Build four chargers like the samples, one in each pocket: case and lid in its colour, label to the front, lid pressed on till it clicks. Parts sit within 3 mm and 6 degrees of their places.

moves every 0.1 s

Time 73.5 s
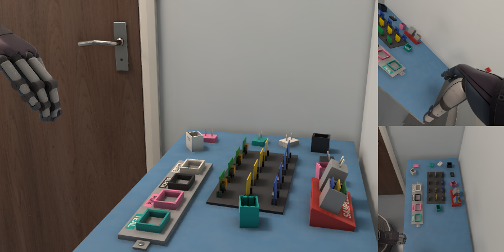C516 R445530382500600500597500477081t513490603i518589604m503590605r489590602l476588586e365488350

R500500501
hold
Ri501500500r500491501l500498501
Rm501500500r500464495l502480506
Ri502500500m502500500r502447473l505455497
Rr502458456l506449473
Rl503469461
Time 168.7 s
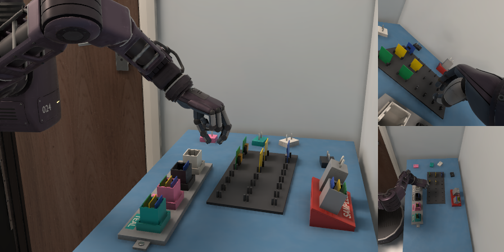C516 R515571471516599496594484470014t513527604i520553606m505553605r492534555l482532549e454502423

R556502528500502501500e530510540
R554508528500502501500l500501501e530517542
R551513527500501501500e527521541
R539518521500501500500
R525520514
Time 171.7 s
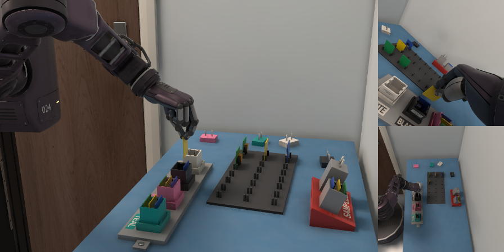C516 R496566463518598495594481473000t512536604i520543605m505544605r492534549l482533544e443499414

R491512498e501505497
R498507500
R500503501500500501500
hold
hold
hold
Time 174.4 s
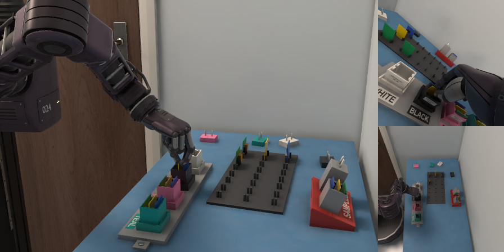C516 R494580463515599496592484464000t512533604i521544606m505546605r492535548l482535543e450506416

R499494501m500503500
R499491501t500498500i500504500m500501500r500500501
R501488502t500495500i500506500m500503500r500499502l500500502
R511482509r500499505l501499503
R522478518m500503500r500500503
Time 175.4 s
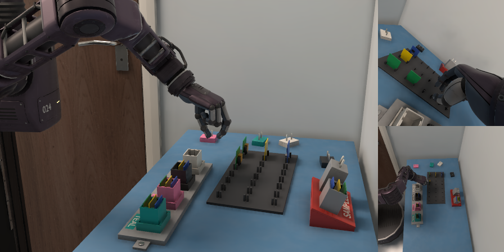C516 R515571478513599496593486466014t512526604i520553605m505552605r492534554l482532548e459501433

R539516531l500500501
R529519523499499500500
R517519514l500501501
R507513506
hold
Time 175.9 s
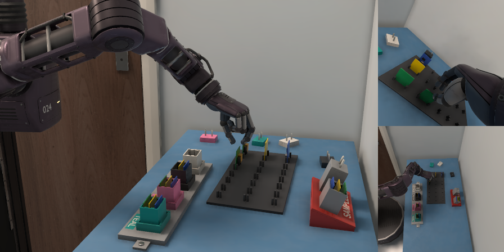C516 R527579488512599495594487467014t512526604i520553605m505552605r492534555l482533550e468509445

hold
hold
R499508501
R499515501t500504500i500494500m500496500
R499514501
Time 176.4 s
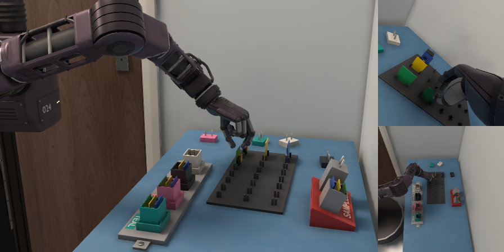C516 R527582488513599495594486468012t512527604i520552606m505552605r492534555l482533550e468511445

Ri499494499m500495500
Rt500503500i499494499m500495500
Rt500503500i500495500m500495500
Rt500503500m500495500
R499498501t500504500
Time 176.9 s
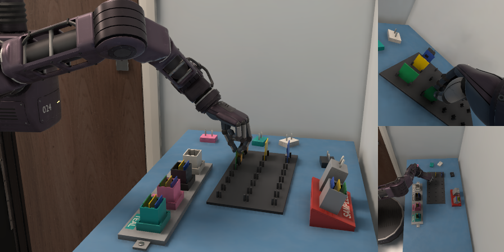C516 R527583488513599495594486467000t512531604i520544606m505544605r492534555l482533550e469512445

R499487501t501508497i498496498m500497498
R498475499t503524488i496488494m499489493r500500498l500500498e493483496
R489466493500499499500t506536476i494481489m498482487e487476488
R478465486t507538473i495479487m499481486r500500497l501500498e481473479
R467470479500499499500i495478487l501501498e476475470
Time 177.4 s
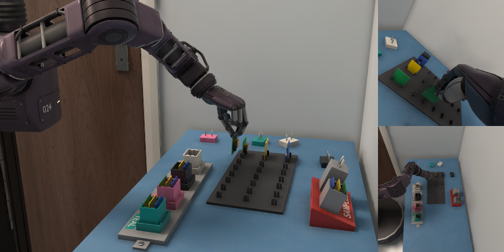C516 R523572485514599495594485468000t512535603i520543605m504543605r492534553l482533548e464504440

R460476474500499499500t507536474m499481486r500500498e472478466
R456483471499499498500r499500498l500500498
R455487470499499498500t506536475r499500498l500500498
R454492470499499499500
R455498471499498499500i494478487r500501498l500500498
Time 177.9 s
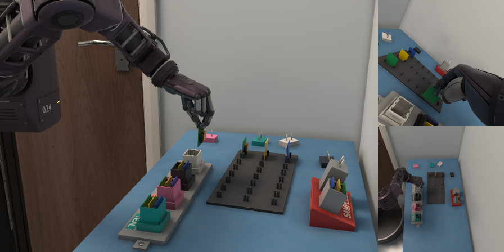C516 R503563471517598495594482470000t513535603i519543605m505543605r491533550l482534545e449496422

R463507476e476504472
R473514483e486507481
R486515491t506535475r500501498l500501499
R494513497
hold
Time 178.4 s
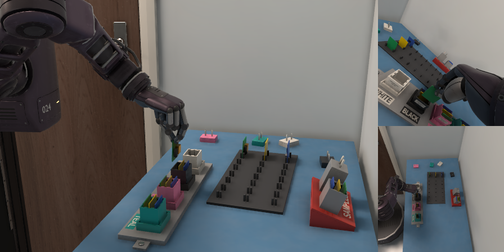C516 R491569463518598495594481472000t513535603i520543605m505543605r492535548l482534543e443500413

hold
R500500502
hold
hold
hold
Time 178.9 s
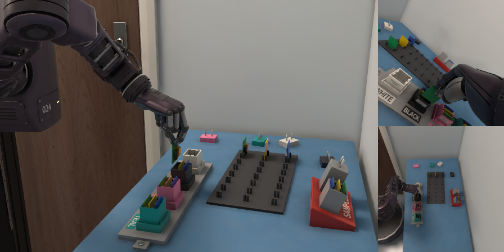C516 R491569463518598495594481472000t513535603i520543605m505543605r492535547l482535543e444500414

R499501501500500498500
R499503501500499497500
R499505501501499496500
R500505501
R499508501500500498500
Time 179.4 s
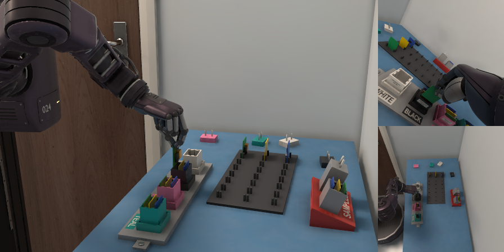C516 R491571463522597496593478472000t513535603i520543605m505543605r492535547l482535543e445502413

R499511501
R500515501
R500516501
R500516501e508510502
R499514501e507508503
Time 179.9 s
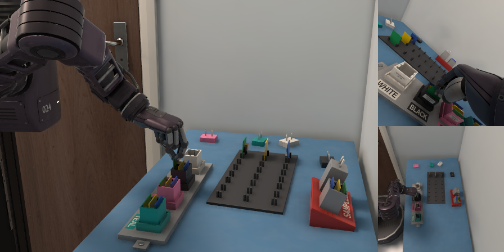C516 R491579463523597495593477472000t513535603i520543605m505543605r492535547l482535543e448507414

R499509501
hold
hold
hold
R500499501t502520490i497488494m499489494
Rt500499500i500499500m500499500
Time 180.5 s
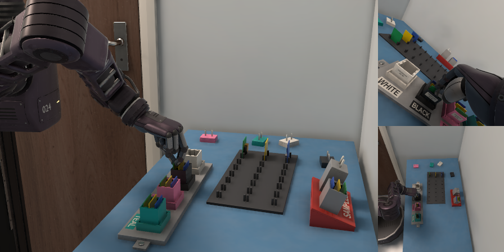C516 R491581463523597496593477472000t513535603i521542605m505543605r492535547l482535543e450508414

R500498501t500498500i499502500m500502500
R500497501t500497500i498505500m499504500
R500495501
R499494501
R499491501i500502500m500502500r500500501l500499502
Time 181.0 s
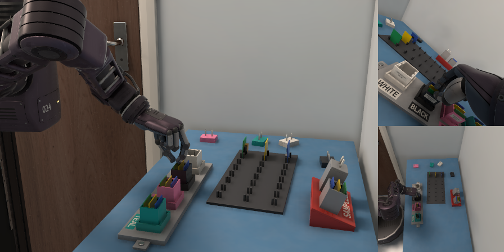C516 R491579463523597496593477472004t513531603i520547605m505547605r492535547l482535543e449507414

R502488502t500496501i500505500m500505500r500499505l500499504
R513483507i500505500m500505500
R526481514500501501500t500496501e505483514
R539484520500501502500r500500502l500500501e514486524
R546489524500501502500r500500502l500500501e520492529
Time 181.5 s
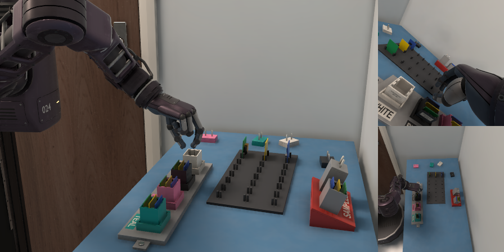C516 R498572466522597496593478472013t513527604i520552605m505552605r492534552l481534547e450502419

R549494525500501502500l500500501e523499531
R549496525r500500502l501499503e523503532
R549498525500501501500r500500502e523507533
R549500525500501501500l501500501e523510534
R549502526500501502500e523514536
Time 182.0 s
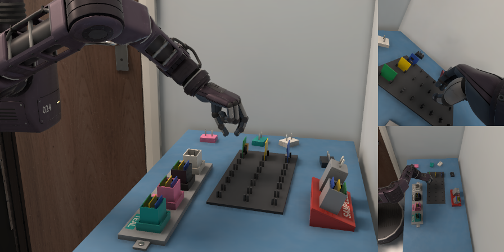C516 R525570480518598495594482470014t513526604i520552605m505552605r492534555l482533550e462503436

R549504526e523522535
R549506526500501501500e522530535
R549508524500501501500
R547511524500501501500l500500501
R544513523
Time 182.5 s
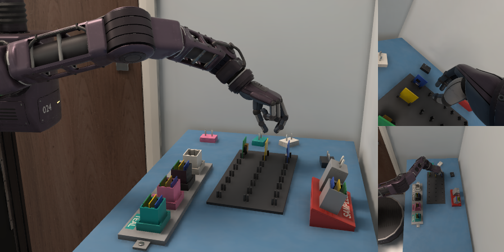C516 R549573492514599495594485468014t513526604i520552605m505552605r492534555l482533550e472517455

R533515518500500500500e510537540
R521516511500500500500e506534528
R509512504
hold
hold
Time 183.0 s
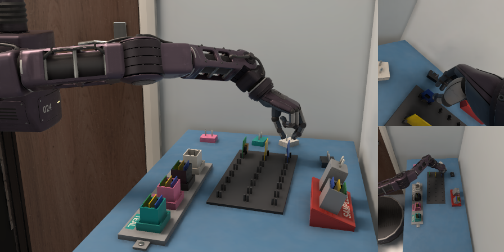C516 R559579497513599496594486468014t513526604i520552605m505552605r492534556l482533550e475529468

hold
R500508500
R500515500e501515500
R499514500t500505500i500496500m500496500
hold
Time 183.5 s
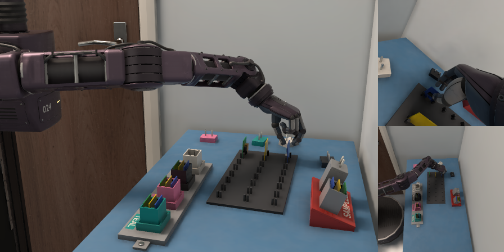C516 R559583497513599495594486468012t513527605i520552605m505551605r492534556l482533550e475533467

Rt500505500i500496500m500495500
Rt500505500i500495500m500495500
Rt500505500m500495500
Rt500505500i500495500m500495500
R499493501t500508497i499497499m500497498l500500499
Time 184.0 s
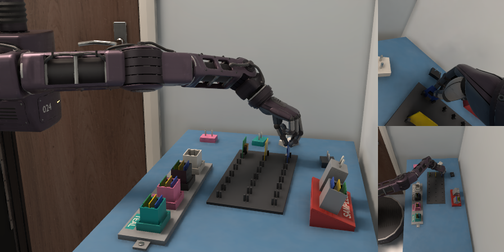C516 R559583497514599495594486468000t513533605i520545606m505545606r492534556l482533550e475533467

R499481501t503524487i497489494m499490493r500500498l500500498
R492471498t506537475i495482490m498483488
R478467495t507539471i495480488m498480486r500500497l501500498
R464470491500500499500t506537473l501500498
R453475488500499499500i495479488r500500498e489468453
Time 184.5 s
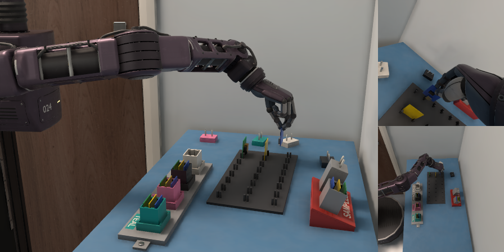C516 R552571495514599495594485468000t513537603i520545605m505544604r492534553l483533548e474523457

R448481487499499499500r500500498l500500498e483461458
R445486486499499499500r500500498l500500498e479454467
R444490486499499500500e476453474
R443493486500499500500r500500498l500500498e474456479
R443496486500499500500e475464481
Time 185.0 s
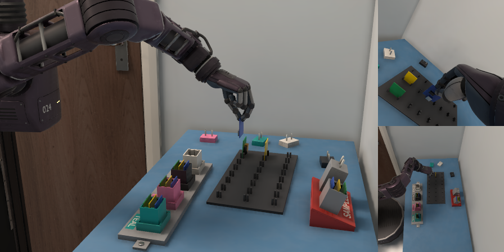C516 R526564488518598495594482470000t513537603i519545605m505544604r492534550l482533545e464503441

R443499485499499500500e475468484
R449505487499499500500r500501498l500501499e480476489
R459512490e488488493
R473516494
R487515497
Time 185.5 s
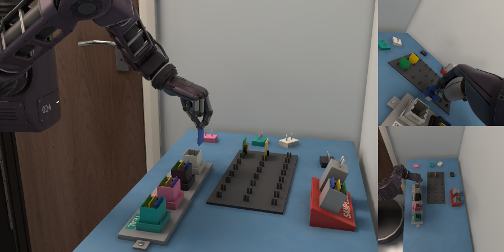C516 R505567482519598495594480472000t513537603i519545605m505544604r492535548l482534543e456494435

R496510500
Rr499501499l500501499
hold
hold
R499501501500498500500
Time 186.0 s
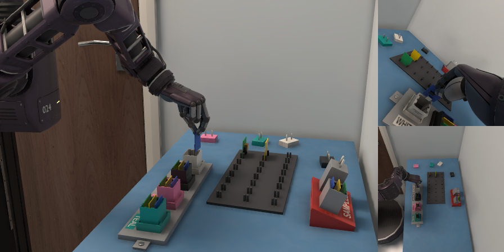C516 R503570482518598495594481472000t513537603i519545605m505544604r491535547l482535542e457495435

R499502501501497501500
R499503501502497501500
R499503501502497501500
R499507501
R499511501
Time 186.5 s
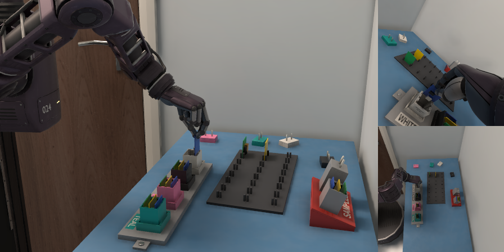C516 R503573482517599498596483476000t513537603i519545605m505544604r491535547l482535542e457497433

R499515502
R499517502
R499518501e508511503
R500516500e507509503
R499510501
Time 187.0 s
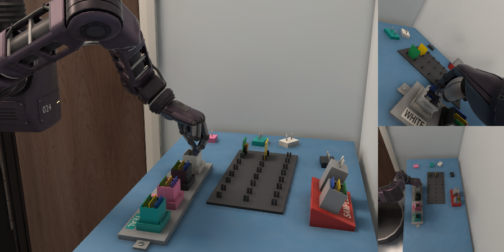C516 R502580482517599498596483476000t513537603i519545605m505544604r491535547l482535542e460502434

hold
Rt506536474m498480486r500501500
hold
R500500501
Rt502520490i498489495m499489494
Rt500501500i500499500m500499500r500499500
Rt500498500i500502500m500502500
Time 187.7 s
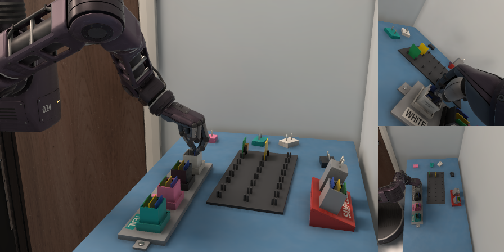C516 R502581482517599498596483476000t513535604i520545605m505545605r491536547l482535542e461503434

Rt500497500i500504500m500504500
hold
hold
R499495501t500498500i500499500r500500501l500499501
R499488501t500498500i500499500r500499505l500498504
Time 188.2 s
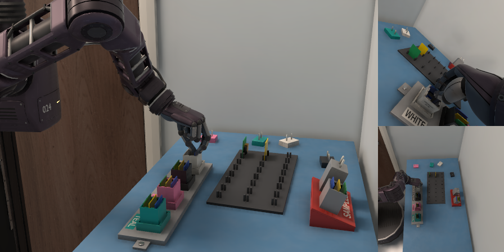C516 R502581482517599498596483476004t513532604i519549605m505548605r491535547l482535543e461503434

R507480504t500494500i500504500m500504500r500499504l500499503
R522475510500501500500l500500504
R538477517500502501500t500496501r500500502l501499503e503490521
R549484523500503501500l501499503e511498530
R554492526499503501500r500500502l501499502e519513531
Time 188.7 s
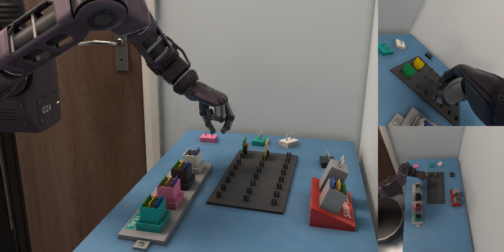C516 R518571489515599497595484473014t512526605i519553605m505552605r492534553l482533549e461498441

R555499526499503501500r500500502e523526530
R556506525500503501500l500500501
R555511524500503500500r500500502
R546516521499503500500e517538536
R532520515e513536527
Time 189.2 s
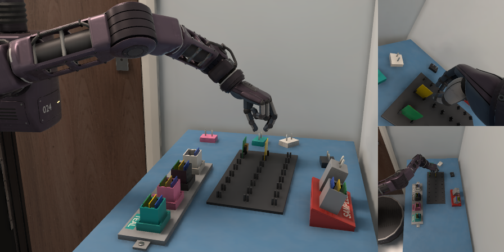C516 R542574499513599496594486469014t512526605i519553605m505552605r492534555l482533550e472513458

R517518508
hold
hold
hold
hold
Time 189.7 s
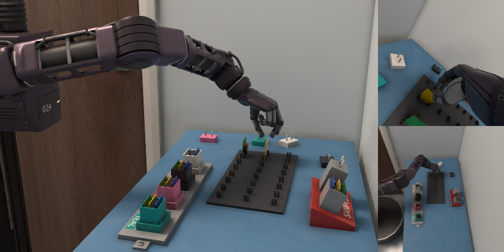C516 R546579501513599495594486468014t512526605i519553605m505552605r492534555l482533550e474520462

R500509501
R500516501t500506500i500496501m500496501
R499514501
Rt500506500i500494500m500495500
Rt500506499i500492499m500494499
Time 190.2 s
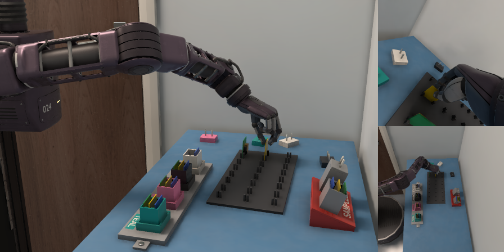C516 R546583501513599495594486468003t513532605i520547606m505547605r492534555l482533550e474522463

R499497500t500505500m500494500
R500487500t500503500m500495500
R498475500t502517493i498493497m499494496r500500499l500500499
R485466495t505533480i496485492m499487490r500500497l501500498
R470465489500500499500t508542469i495479488m498482486e488466472
